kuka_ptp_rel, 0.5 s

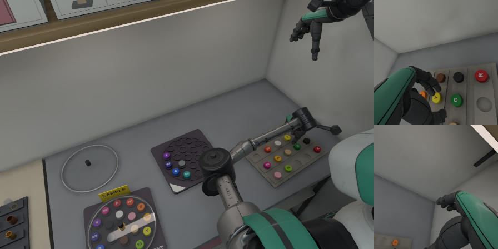R joints 104 22 -42 80 51 -114 36, 570 -133 424, 0 0 -100, 100 0 0, 96, tips 15 -12 123, 21 106 124, 4 106 125, -13 107 122, -28 104 102. L joints 79 6 -80 89 45 -71 45, 487 -171 67, 0 1 -100, -79 62 1, 34, tips 15 -23 124, 24 -71 125, 6 -71 125, -10 -41 66, -22 -39 60. Torso joints 225. Base. Camera -14 377 821, 66 -14 -73, -24 -97 -3

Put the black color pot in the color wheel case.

R: PTP_REL {A1 0.13, A2 -0.05, A3 0.01, A4 -0.08, A5 0.00, A6 -0.05, A7 -0.02}
L: PTP_REL {A1 3.46, A2 -10.63, A3 -5.65, A4 -12.69, A5 2.72, A6 5.67, A7 0.93}
L: GRIP(34.0)
